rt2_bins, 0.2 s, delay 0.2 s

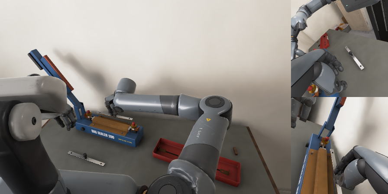R 596 55 118, 4 5 -100, 72 69 6, 2, tips 17 33 123, 24 51 124, 6 53 125, -13 42 57. L 492 252 115, -1 -5 -100, 28 96 -5, 25, tips 17 -26 124, 25 -68 125, 6 -67 125, -13 -40 66. Camera -93 -185 673, 83 9 -55, 10 -99 -2

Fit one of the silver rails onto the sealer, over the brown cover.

0 128 128 128 128 128 128 255 128 128 128 128 128 128 128 128 128 128 128 128 128 128 128 128 128 128 188 128 128 128 128 128 128 128 128 128 128 128 128
